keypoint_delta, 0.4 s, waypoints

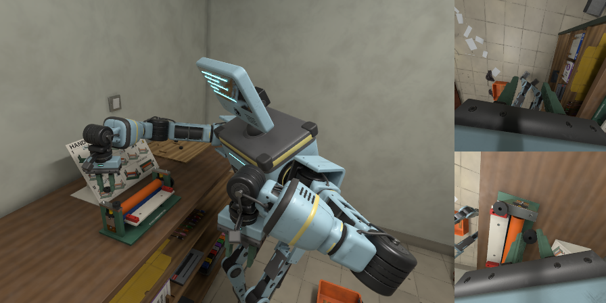R -414 534 814, 1 100 0, -99 1 -13, 27. L 58 499 482, 0 100 0, -87 0 49, 48. Base. Camera 719, 2 41 91, 100 -5 0

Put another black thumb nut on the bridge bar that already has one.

R494506488472500498525500504 L500500500 B499500500
